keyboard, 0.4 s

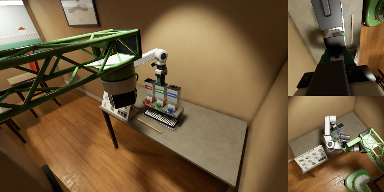R 102 502 933, 0 100 1, -62 0 -79, 42. Base. Camera 890, -4 55 83, 100 8 0

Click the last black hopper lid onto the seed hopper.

> r10 z7
